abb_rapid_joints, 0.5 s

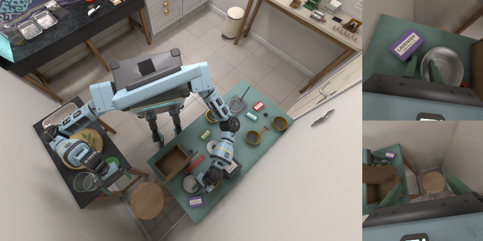R joints 76 73 -46 131 -108 71 31, 469 -284 270, 58 27 -77, 41 -91 0, 110. L joints 69 30 -61 78 -105 53 -29, 599 104 31, 30 -57 -77, -89 -47 0, 30. Torso joints 469. Base. Camera 552 40 1168, -36 7 -93, 24 97 -2
T_ROB_R: MoveAbsJ [76.4,72.7,-45.9,130.7,-108.0,71.1,30.8], vmax, fine, tool0;
T_ROB_R: g_MoveTo 110.0;
T_ROB_L: MoveAbsJ [69.5,30.4,-61.3,78.0,-105.0,52.7,-29.2], vmax, fine, tool0;
T_ROB_L: g_MoveTo 30.0;
Set_torso [469.4];
Set_base [0.0,0.0,0.0];

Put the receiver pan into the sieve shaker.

T_ROB_R: MoveAbsJ [76.3,72.7,-45.9,130.7,-108.0,71.1,30.8], vmax, fine, tool0;
T_ROB_L: MoveAbsJ [69.4,30.0,-61.4,77.5,-105.1,52.5,-29.4], vmax, fine, tool0;
T_ROB_L: g_MoveTo 0.0;
Set_base [-0.2,0.2,0.0];
